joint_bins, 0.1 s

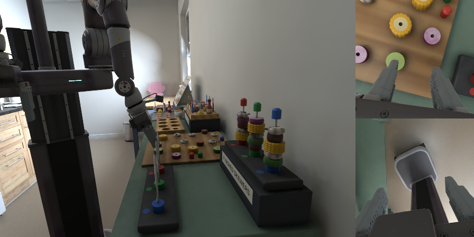R joints -17 10 32 124 0 15 31, 310 -114 230, 0 0 -100, -26 -97 0, 94. L joints 4 8 90 81 -115 23 -4, 311 284 78, 16 36 -92, 91 -42 -1, 52. Torso joints 891. Base. Camera 921 -23 317, -81 55 -23, 57 82 -4

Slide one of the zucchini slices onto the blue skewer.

128 128 128 128 128 128 128 255 133 128 129 128 131 128 132 141 128 128 128 128
